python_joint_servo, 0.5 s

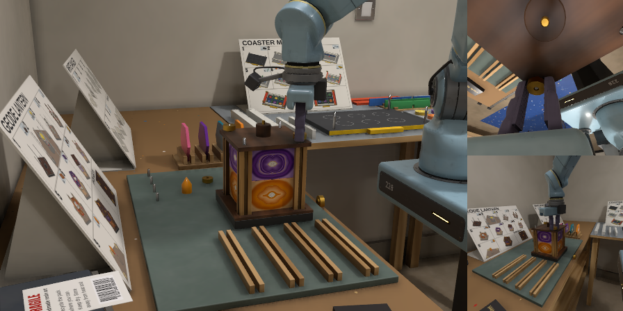R joints -63 38 -74 123 28 65 150, 452 63 180, 0 0 -100, -42 -91 0, 22. Torso joints 530. Base. Camera 806 905 406, -25 -92 -29, -97 26 0
arm.servo_j([-1.094, 0.662, -1.287, 2.138, 0.493, 1.131, 2.612])
arm.gripper.move(0.022)
torso.move(0.530)
base.move(0.000, 0.000, 0.000)

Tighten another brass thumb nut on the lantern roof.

arm.servo_j([-1.092, 0.659, -1.286, 2.139, 0.491, 1.128, 2.605])
arm.gripper.move(0.037)
